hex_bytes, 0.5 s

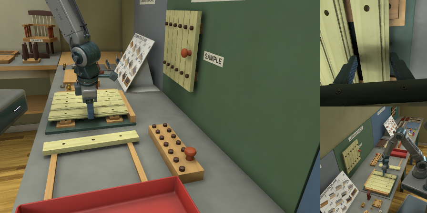R -243 350 783, -7 97 24, 31 25 -92, 60. Base. Camera 1212, 2 38 92, 100 -5 0

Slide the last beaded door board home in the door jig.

80B6FB8418057F980673D800800800
